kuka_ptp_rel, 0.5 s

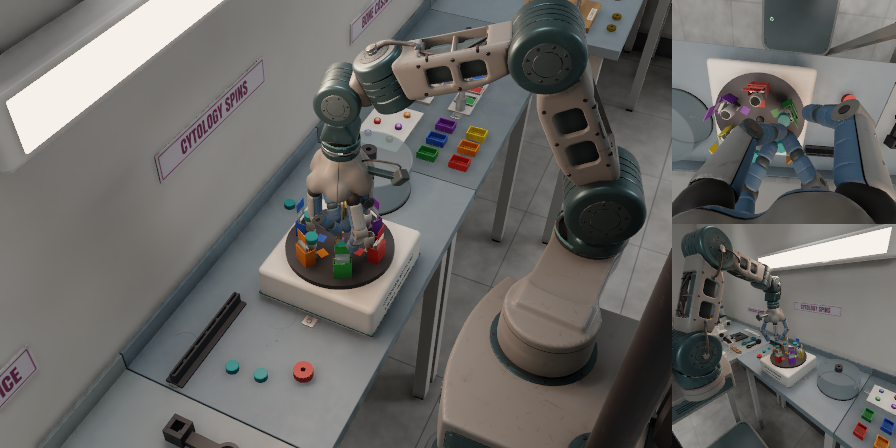R joints 94 -110 20 99 0 61 -35, 424 -60 192, 0 0 -100, 64 77 0, 0, tips 0 -8 157, 45 0 158, 0 8 156, -26 0 157. Torso joints 592. Base. Camera 25 736 1055, 33 -64 -69, -89 -45 -1

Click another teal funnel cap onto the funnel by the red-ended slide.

PTP_REL {A1 -1.49, A2 0.12, A3 -0.68, A4 -1.34, A5 0.02, A6 2.05, A7 1.35}
GRIP(34.4)
SET_thumb({thumb_x 0.0, thumb_y -20.3, thumb_z 1.7})
SET_index({index_x -18.2, index_y 0.0, index_z 0.0})
SET_middle({middle_x 0.0, middle_y 22.5, middle_z 2.8})
